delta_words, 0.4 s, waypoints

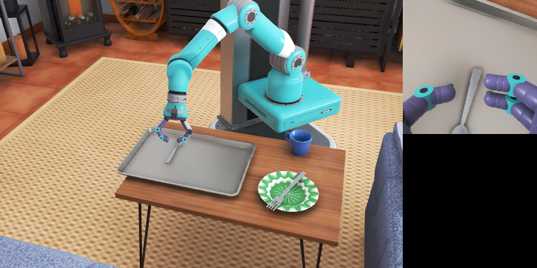R -108 765 1063, -13 91 -40, -99 -14 -1, 24, tips 0 -20 108, 10 18 109, -10 19 109. Camera 1268, -1 57 82, 100 2 0

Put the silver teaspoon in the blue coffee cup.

R left 12 down 33 away 7 tipaway 2 ccw 2 tipright 1 close 1t500500500i500499500m500500500
